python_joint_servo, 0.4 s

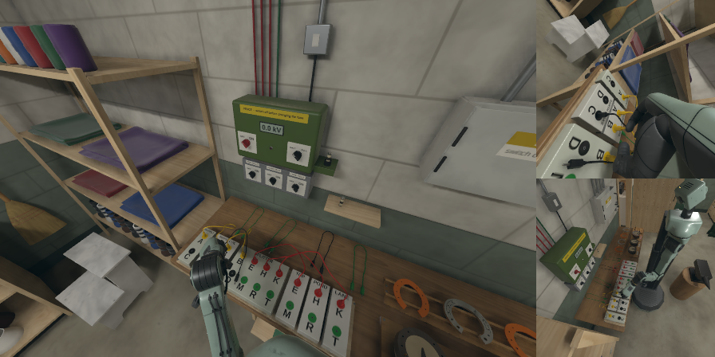R joints 40 -1 137 -6 -91 -39, 392 -317 155, -16 -48 -86, 97 -25 -4, 11, tips 23 35 129, 23 78 131, 8 53 89, -13 48 79. Torso joints 646. Base. Head -62 38. Camera 70 -76 839, 37 -70 -62, -88 -47 0
arm.servo_j([0.706, -0.024, 2.384, -0.113, -1.587, -0.685])
arm.gripper.move(0.011)
arm.move_thumb(0.023, 0.035, 0.129)
arm.move_index(0.023, 0.078, 0.131)
arm.move_middle(0.008, 0.053, 0.089)
arm.move_ring(-0.013, 0.048, 0.079)
torso.move(0.646)
base.move(0.000, 0.000, 0.000)
head.move(-1.083, 0.664)

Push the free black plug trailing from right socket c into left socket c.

arm.servo_j([1.029, 0.070, 2.309, 0.351, -1.798, -0.717])
arm.move_middle(0.007, 0.053, 0.089)
base.move(0.000, 0.000, -0.001)
